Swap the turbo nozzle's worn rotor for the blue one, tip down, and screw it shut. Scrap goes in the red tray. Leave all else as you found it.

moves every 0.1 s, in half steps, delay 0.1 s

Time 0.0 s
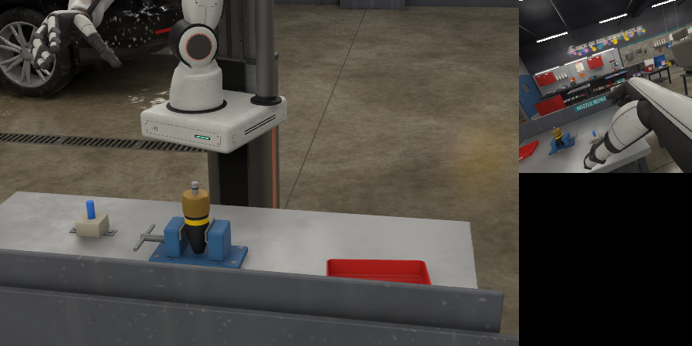C522 R399598664550546427433468433136t521485675i530648677m506649678r482650673l460647646e465523762

hold
B503503500
B510512500
B520524500
B528535500
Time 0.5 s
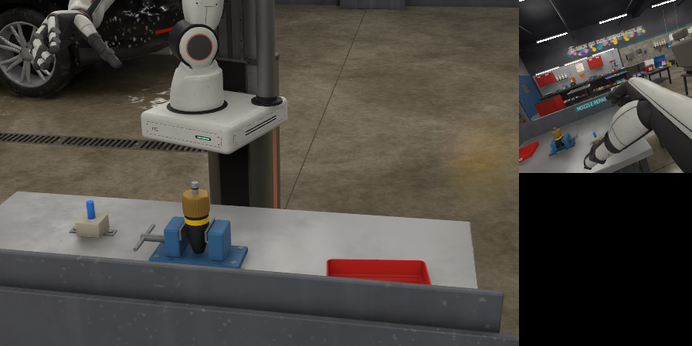C522 R400597660550546427433468434136t521484675i530648677m506649678r482650673l460647646e466523759

B534543501
B536545501
B535543500
B532538500
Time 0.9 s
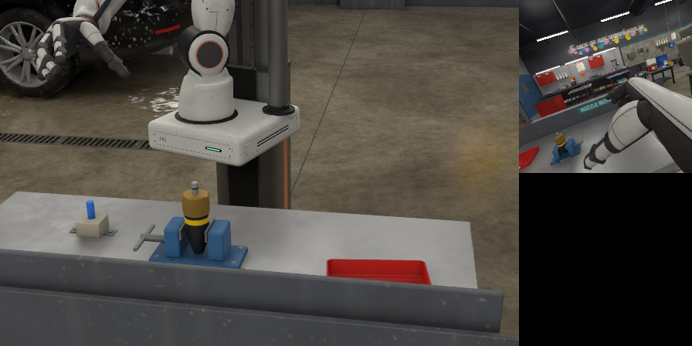C522 R409598637550546427433468433136t521484675i530648677m506649678r482650673l460647646e473523739

B525530500
B516520500
B507508500
hold
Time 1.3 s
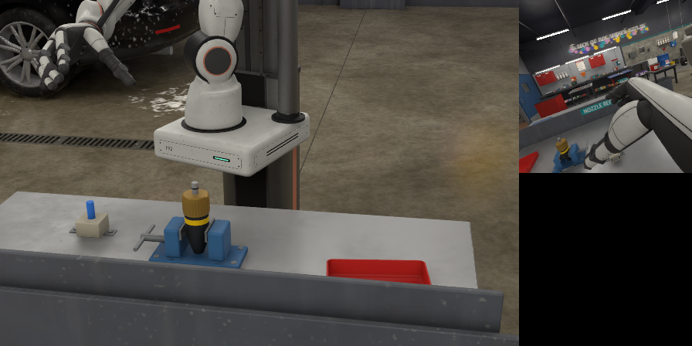C522 R414598623551546427433468433136t521484675i530648677m506649678r482650673l460647646e479523722

hold
hold
hold
hold
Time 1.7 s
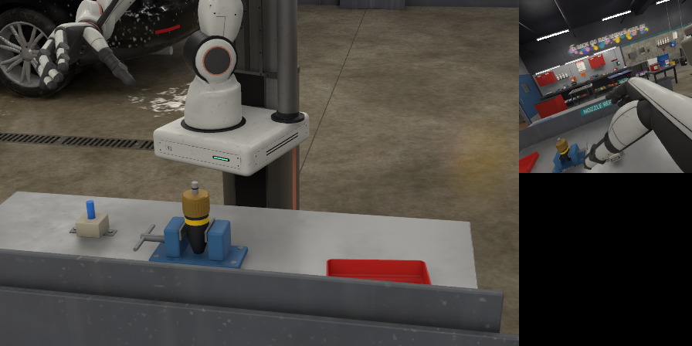C522 R413598624550546427433468433136t521484675i530648677m506649678r482650673l460647646e479523722

hold
hold
Ri499500500m500491500r500498500
Ri496500500m500463493r500472500l501489505
Ri493500499m501429466r501427480l505450508
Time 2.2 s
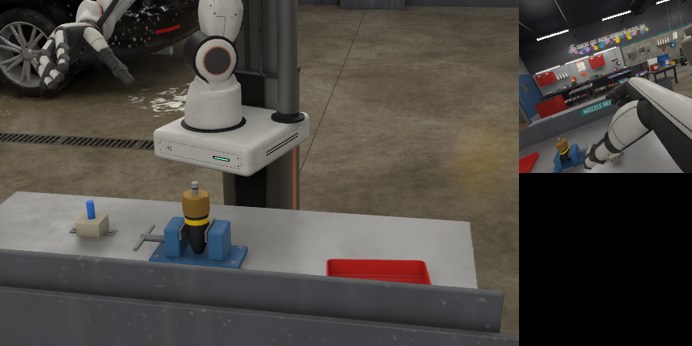C522 R413598624550546427433468433136t521485675i529648677m506643678r482648673l460647646e479523722

Ri493500499m503428436r503414438l510415480
Rm503457444r503444427l509425439
Rr502482451l507465439
Rm501497490r501499485l501495464
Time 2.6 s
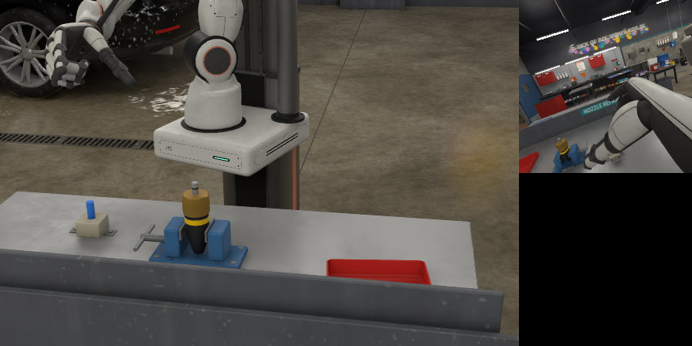C522 R413598624550546427433468433100t521484675i522648676m508563615r485557605l471554608e479523722

Rm500499493r501500497l500502488
Rr500500497l500501494
Rr500500497l500501496
R504500495501496498500t500504501i500489502r500501496
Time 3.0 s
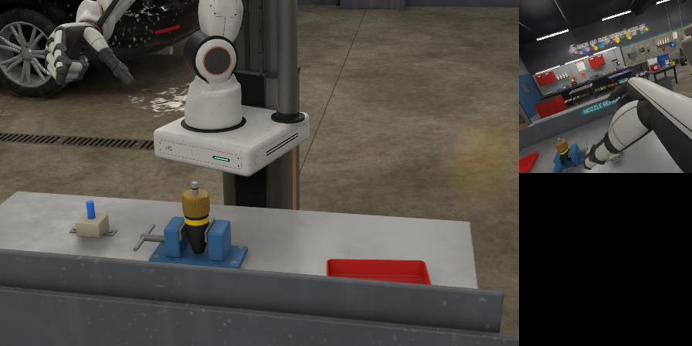C522 R413598624550546427433468433099t521484675i521648676m509562606r486556597l470555586e479523722

R512500486507490492500t500510501i500483502
R521502476512482486500t500512501i500483501
R527504468516478485500t500513500i500494500
R529504467519476484500i500499500
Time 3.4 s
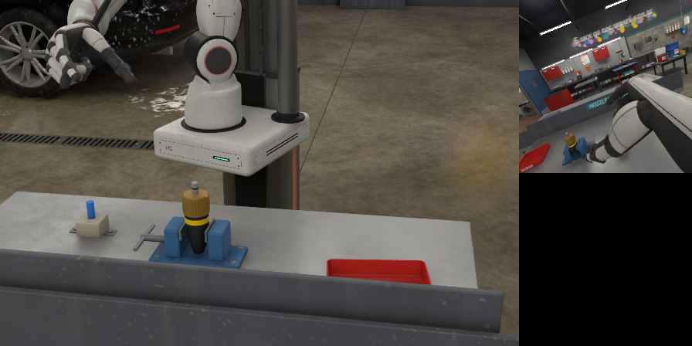C522 R417598620560547435438477425079t522496677i522630678m508562606r486557594l470556585e476522721

R530502468520476483500t500507501i500491501m500500498r500500498l500500499
R532502466522476484500t500502500i500498500m500500499r500500499l501500500
R532504466525478487500t500505500i500497500l501500500
R532504466525478490500t500512500i500493500m500500497r500500497l500500498
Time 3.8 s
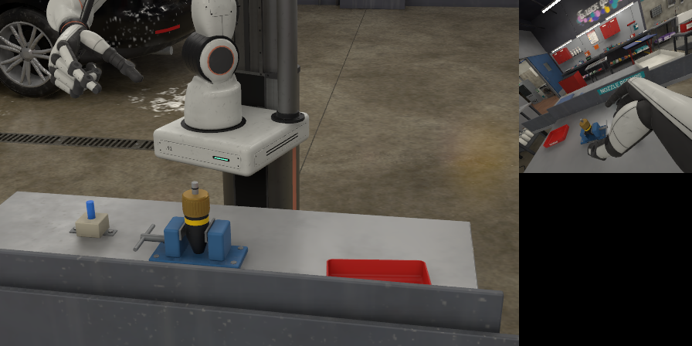C522 R425599614576547455451496413069t522504677i522626678m509562605r486557593l470556584e467522718

R532504466526480491500t500501500i500501500m500500501r500500501l500500501
R532506466528482492500r500500501l500500501
R532506466531482495500
R530506468531484498500
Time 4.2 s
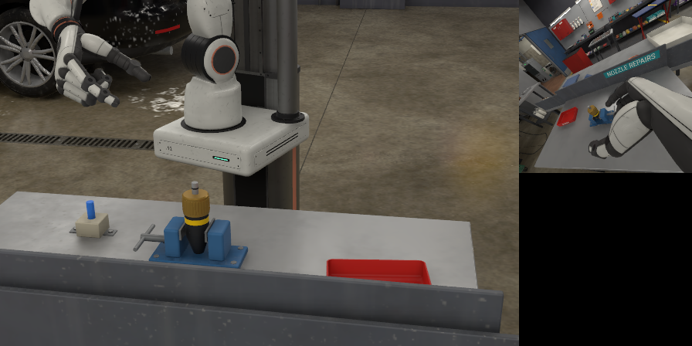C522 R432601608585548478465519408066t522507677i521627678m508562605r486557594l470556585e460522713

R530506468531486501500t500499500
R530508468531488503500
R529508467532490506500
R529508467532492509500
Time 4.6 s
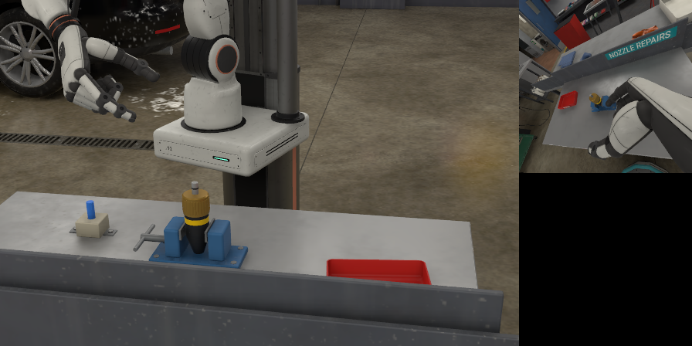C522 R438603602586552500475541412068t522505677i521627678m508562606r486557594l470556585e455523706

R529508467531496511500
R529510467529498515500
R527510465530500518500
R527508465528504519500
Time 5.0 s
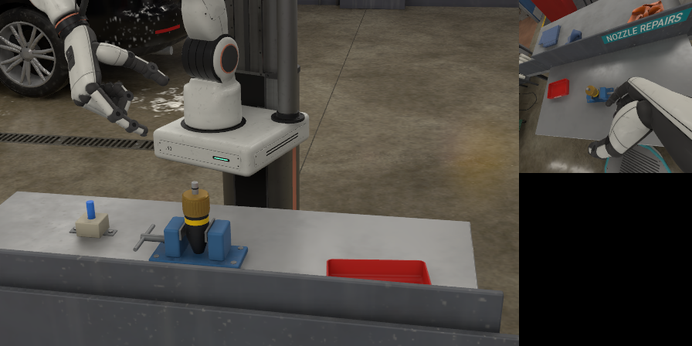C522 R444605595580557515473559424068t522505677i521627678m508562606r486557594l470556585e453525698

R526508467526506522500
R526508467523508525500
R524508466522510527500
R523508467519512527500
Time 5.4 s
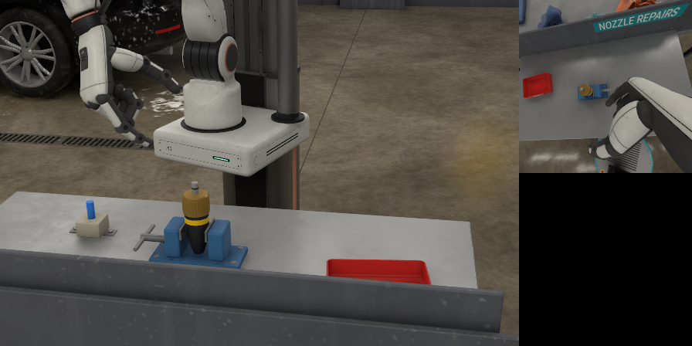C522 R449608587571566524458567438068t522505677i521627678m508562606r486557594l470556585e453526691

R523508467515514529500
R525506468511514530500
R525504468508516531500
R523504470506518529500
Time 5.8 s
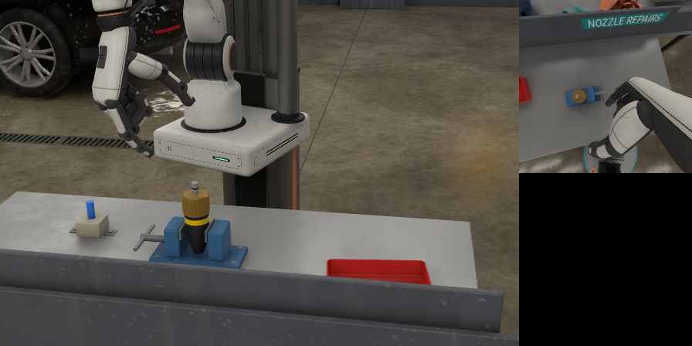C522 R453611580558578525438562451068t522505677i521627678m508562606r486557594l470556585e457528685

R523504470504518530500
R522504471499516531500
R524504473497516531500
R524502473495518530500
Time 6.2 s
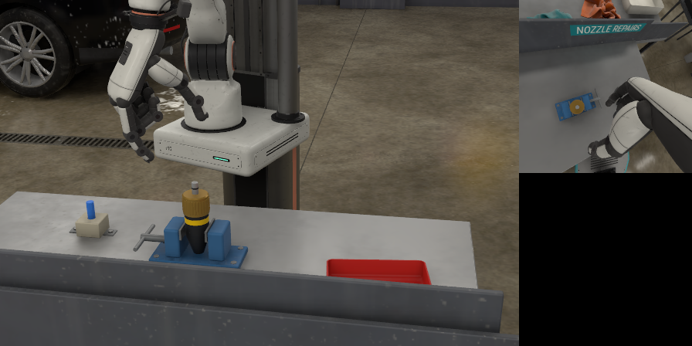C522 R457612572541589520420546462068t522505677i521627678m508562606r486557594l470556585e462530680

R525506471492518530500
R528508471489516531500
R528508474488514529500
R528512477488514529500
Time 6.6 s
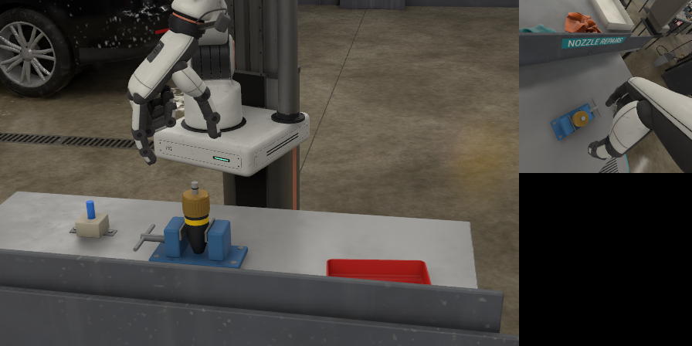C522 R461614565522597510407524471068t522505677i521627678m508562606r486557594l470556585e468532676

R529520475486512528500
R529530475489508525500
R523534480493506518500
R515530486496502510500
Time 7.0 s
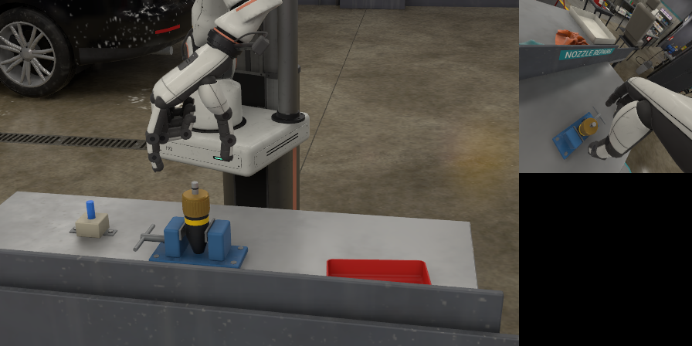C522 R466619558503600501403503477068t522505677i521627678m508562606r486557594l470556585e474535671

R507514495
R502502501
hold
hold
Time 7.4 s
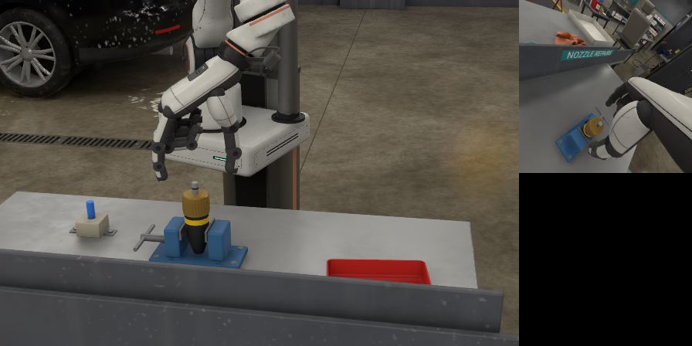C522 R468623557500600500403500478068t522505677i521627678m508562606r486557594l470556585e476537668

hold
hold
R498496506
hold
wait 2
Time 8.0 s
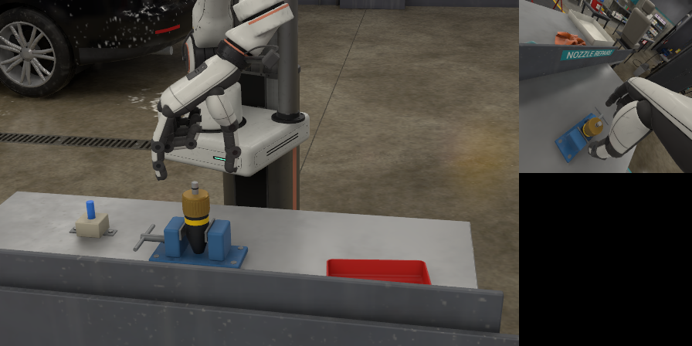C522 R467622557500600500403500478068t522505677i521627678m508562606r486557594l470556585e476537668

R496518505t500503500i500497500
R495542506t500509500i500491500
R492558506t500511500i500489500
R492558506t500511500i500489500
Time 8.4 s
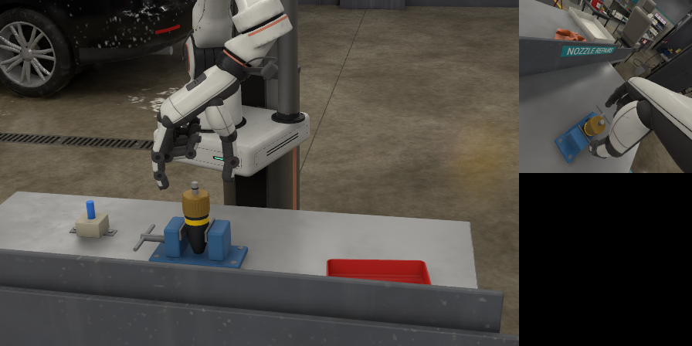C522 R467629557500600500403500478059t522511677i521621678m508562606r486557594l470556585e476537668

R493546508t500510500i500488500
R495530506t500510500i500488500
R497514503t500509500i500488500
Rt500509500i500488500
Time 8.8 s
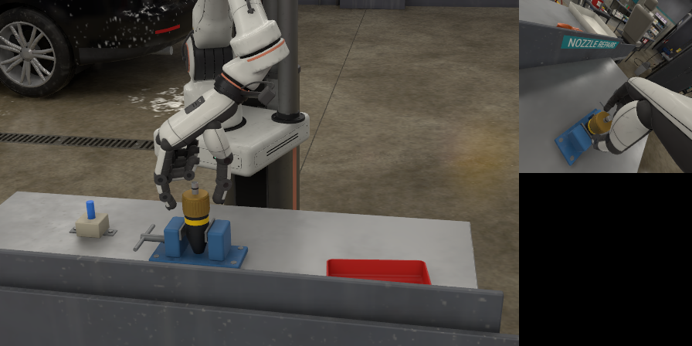C522 R465638558500600500403500478039t522524677i522606678m509562606r486557594l470556585e476539666

Rt500510500i500487500
Rt500511500i500494500
Rt500500499
Rt500510498i501489497m500500498r500500498l500500498
Rt502521495i503477493m500499495r500500496l501500496
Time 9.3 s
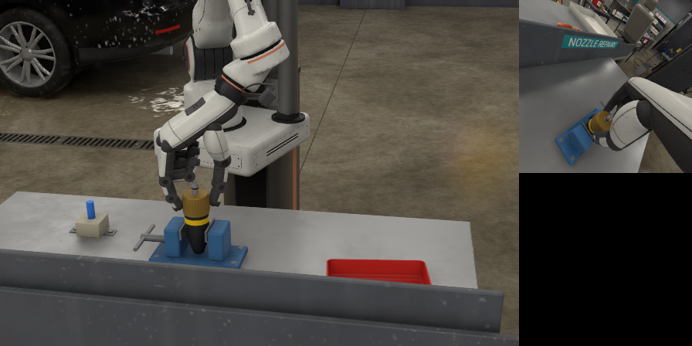C522 R466638558500600500403500478028t522530677i522597679m509562605r486557594l470556585e476539666

Rt502530492i504471490r500500496
Rm500500495r500500496l501501496
Rt503531492i504471491m500500495r500500496l501501496
Rr500500496
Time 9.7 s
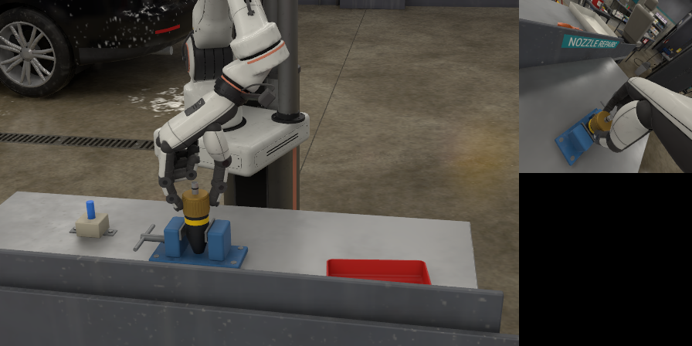C522 R466638558500600500403500477025t521532676i522594678m509561599r486557589l470556580e476539666

Rm500500496r500501496l500501497
Rm500500496r499501496l500501497
hold
Rm500501496r499501497l500501497
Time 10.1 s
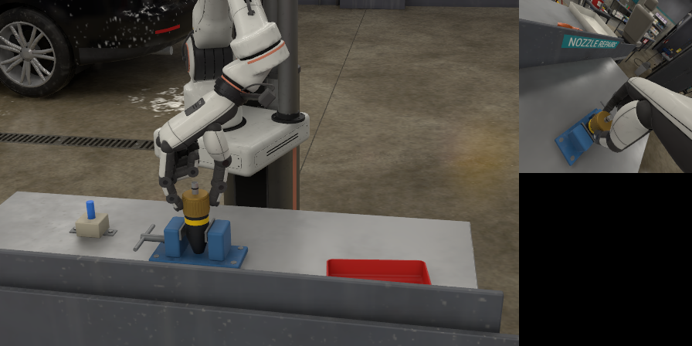C522 R465638558500600500403500477025t521532676i522594678m509561594r486558584l470558575e476539666

hold
hold
R499494502500470500500m500502498r500502498l500501499
R499494502500440500500
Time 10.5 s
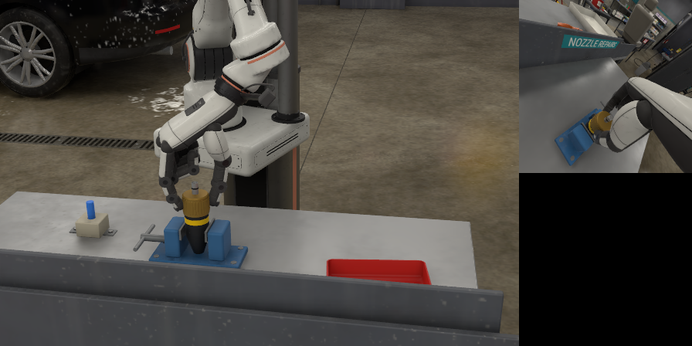C522 R466638558500600500403500475025t521532676i522594678m509562590r486558581l469559573e476539666

R499494502498426499500
R500494500497426497500t496530492r500502499
R500494500496424499500
R500494500497426500500
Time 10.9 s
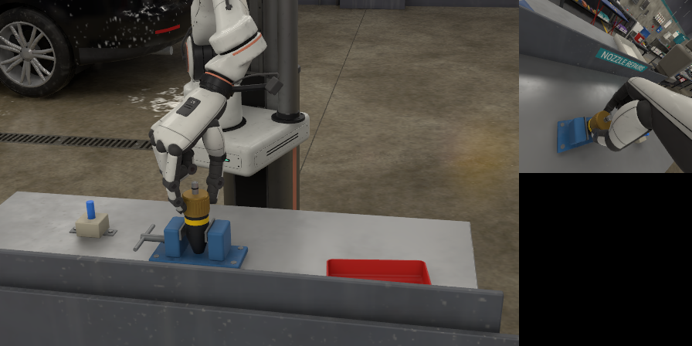C522 R466638558500600501430501429025t527533677i521594678m509564589r486561580l469560573e472532676

R500494500498436499500t495529492
R499494502497446497500
R499494502497454497500
R496494502498470499500
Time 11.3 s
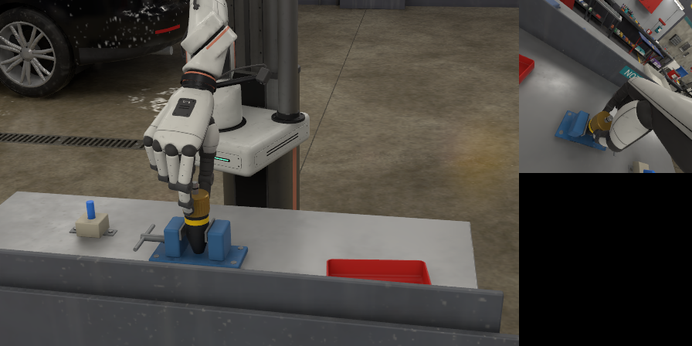C522 R466638558499600501468500405025t523533677i522594678m509564589r486561579l469560573e467529683

Rt499528493i504472491
R496494502
R496494502498500499500
hold
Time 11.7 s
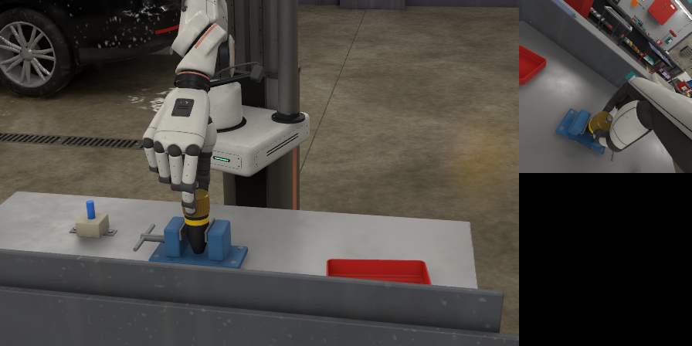C522 R466638558499600500477500403025t523532677i522594678m509564589r486561579l469560573e466528684

Rt499523494i503476493
Rt499510498i501490498
R496492502500498500500t500499500i500501500
Rt500499500i500501500
Rt500499500i500502500
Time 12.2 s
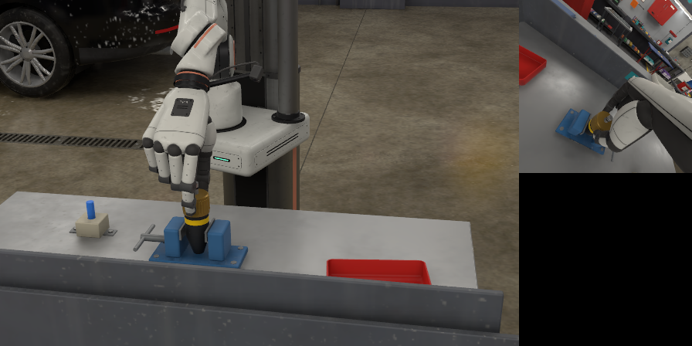C522 R466638558500600500478500403027t523531677i522595678m509564589r486561579l469560573e466528684

R500494500t500499500i500502500
R503494500498502499500t499497500i500505500m500500501r500500501l500500501
R502494494t499491500i500511500m500499507r500499502l500500504
R503494487t499485499i500515500m500499508r500497508l501497507
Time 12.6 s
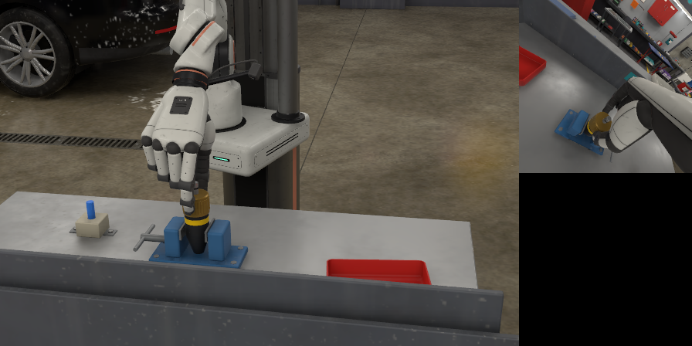C522 R466637557500600500477500403032t523528677i522598678m509564589r486561580l469560573e466528684

R500496479t499484500i499517500m500500508r500498505l502495506
R498496475t499486500i499517500m500500508r500498509l501498506
R489494472t500493500m500499507r500499507l501499505
R483496474500500500500t500498500m500499506r500499506l500500503
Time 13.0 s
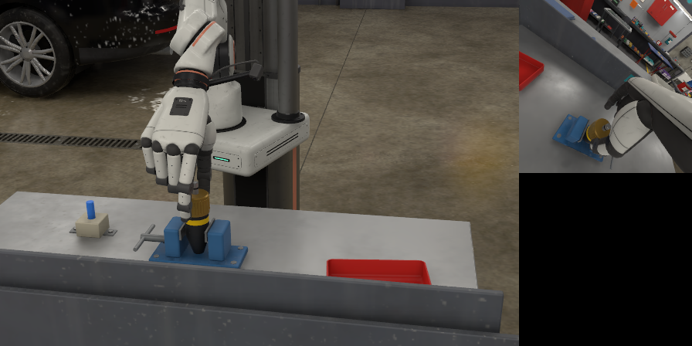C522 R466637553500600500477500403060t521510677i521619679m509563600r486558587l470555580e466530680

R468496483500508500500m500499503l500500502
R453496491500516500500t498509501
R449494485497520500500t496514501
R458494475497520500500t498518501
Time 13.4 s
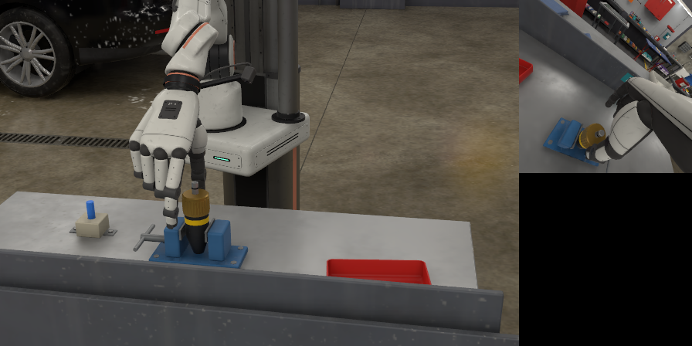C522 R461637549500600501471501404076t522496676i521624678m509562605r486557593l469556584e465531677

R478496468499522502500t503519501
R496496468499522502500t507516501r500500501
R515496473499524502500t509509500
R527498484499524502500t510502500
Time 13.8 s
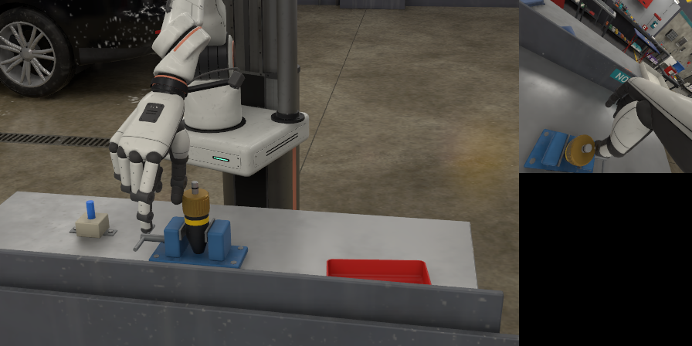C522 R454636543500600501458501409057t514515676i521624678m509562605r486557593l469556584e465534672

R532498496499524502500t511496501
R532500512500524500500t508491501
R525500529500522500500t504487501
R513500543500522500500t500484500
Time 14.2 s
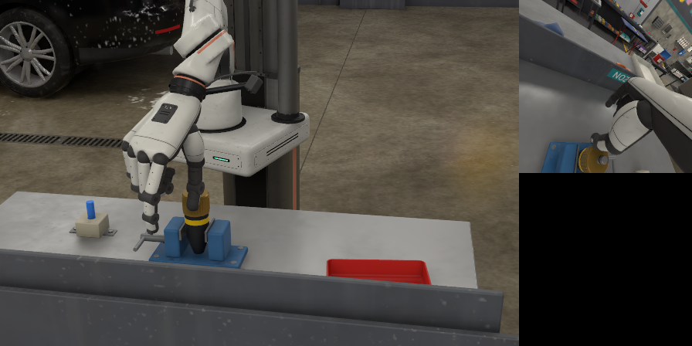C522 R460636541501600500443500418049t526523676i521624678m509562605r486557594l469556584e468536668

R495500549502522501500t495483500
R480502551502520501500t491485499
R464500545502520501500t490490499
R453500539502520501500t488498499
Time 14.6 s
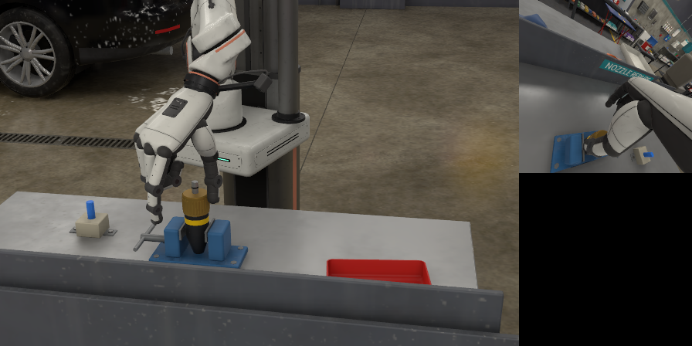C522 R461636549501600500430500428069t533503676i521624678m509562605r486557594l469556584e470534673

R448498521502520501500t487506500
R449498504502520501500t486512500
R461498484500520500500t494514500
R475498473500520500500t501513501
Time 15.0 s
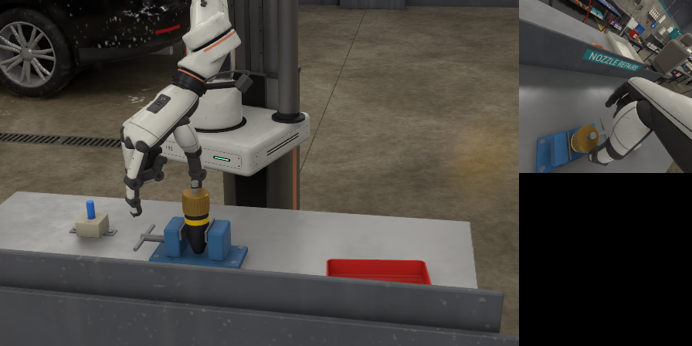C522 R452636554501600500420500440074t514498675i521624678m509562605r486557594l469556584e468533674

R494496471500522503500t507511501
R509498474500524503500t510507501
R525498480499524502500
R533500492500524500500t513494502
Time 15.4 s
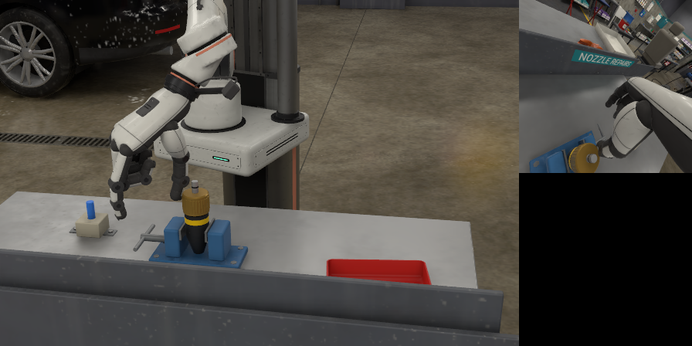C522 R448635549500600500412500452053t508519675i521624678m509562605r486557594l469556584e469537666

R538502511500524500500t512487502
R536504529500524500500t509481501
R525504545502522501500t502478501
R511504554502520501500t494481499
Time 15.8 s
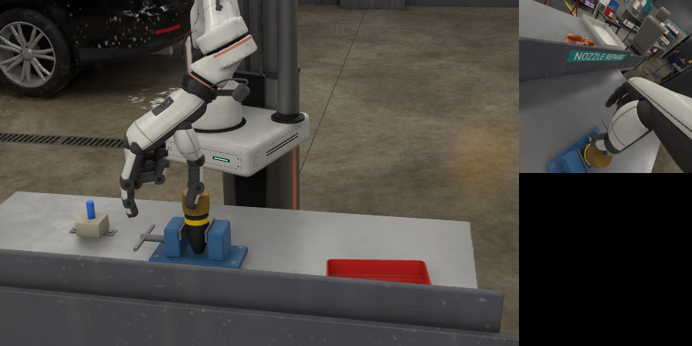C522 R455635548501600500405501468053t532519677i521624678m509562605r486557594l469556584e472540663

R500500543502514501500t492488499
R497500521t491496499
Rt490503500
Rt489506500
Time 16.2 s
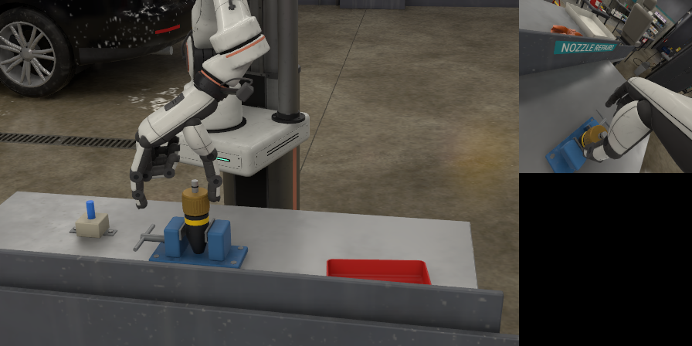C522 R457635556500600500402500479075t529497676i521624678m509562605r486557594l469556584e473539665

Rt489509500
Rt491511500
R490498512t493512501
R479498524t495513501
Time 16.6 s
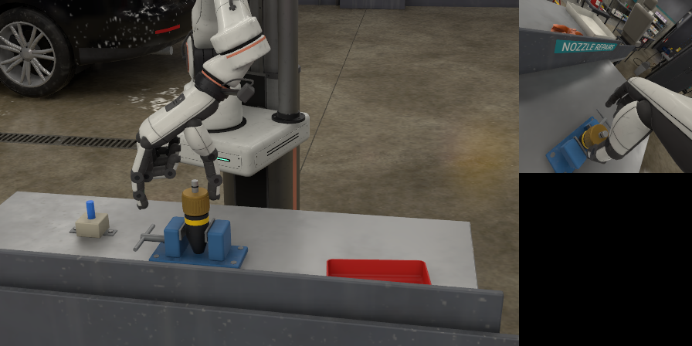C522 R458635556500600500402500478073t520499676i521624678m509562605r486557594l469556584e473539665

R467498529t497515501
R459498520t501518501
R459498504t505517501
R463496484t509514501
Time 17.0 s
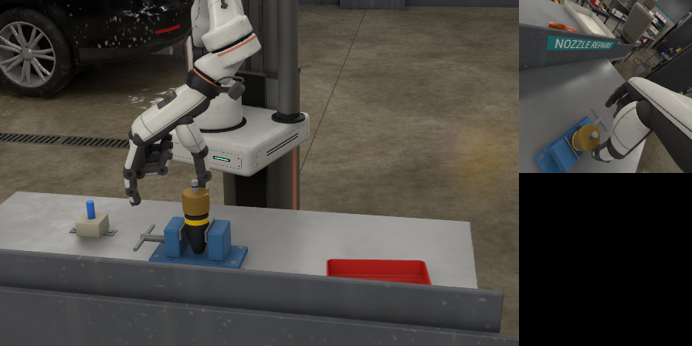C522 R452636560500600501402500478067t511505676i521624678m509562605r486557594l469556584e471536669

R475496471t511508501
R490498462t512503501
R504500461t512497501
R522500466t511491501
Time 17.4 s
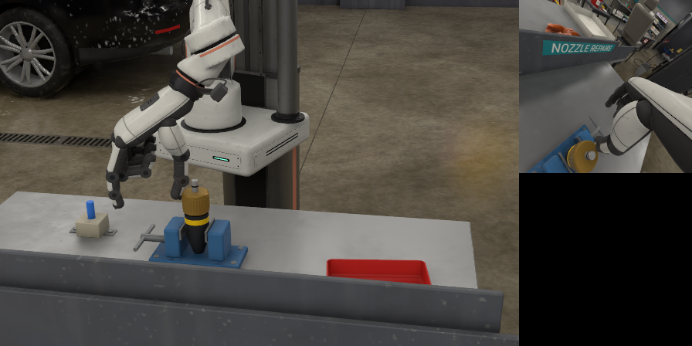C522 R447635555500600501403501477050t516522676i521624678m509562605r486557594l469556584e469538665

R532500478t507487500
R539500494t504485500
R538498511t499483499
R533500529t494484499
